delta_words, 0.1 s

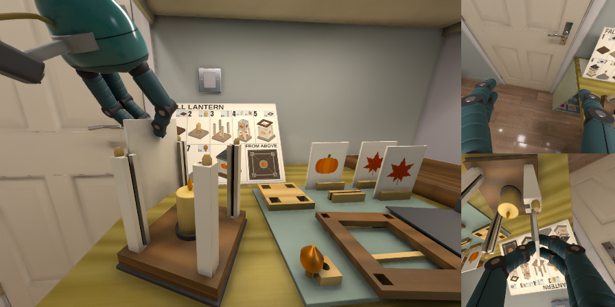R -119 19 238, 9 82 57, -96 -8 28, 0, tips 0 -10 144, 12 5 146, -12 6 146. L -472 -103 117, -15 64 75, 98 -1 21, 126, tips 0 75 145, 12 -74 147, -12 -74 147. Base. Head 0 14. Camera 214, 0 24 97, 100 0 0

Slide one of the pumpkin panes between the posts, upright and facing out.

R down 27 away 1t500519490i500482491m500486493 L right 0 B500500500
